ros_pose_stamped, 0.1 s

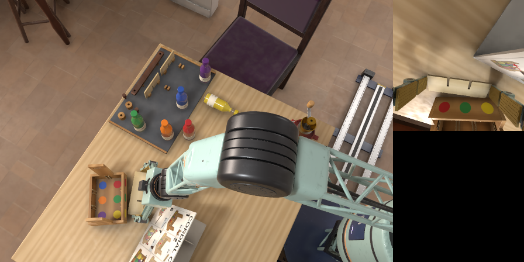R 872 303 11, 42 18 -89, -41 91 0, 164. Base. Camera 585 357 1276, 17 -28 -94, -86 -51 0
pose: {position: {x: 0.8718, y: 0.3029, z: 0.0115}, orientation: {x: -0.202, y: 0.951, z: 0.049, w: 0.229}}
gripper: {position: 0.1637}
base: {forward: 0.0000, left: 0.0000, turn_left: 0.000}

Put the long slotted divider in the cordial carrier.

pose: {position: {x: 0.8718, y: 0.3028, z: 0.0145}, orientation: {x: -0.202, y: 0.951, z: 0.049, w: 0.230}}
gripper: {position: 0.1577}
base: {forward: 0.0000, left: -0.0001, turn_left: 0.000}
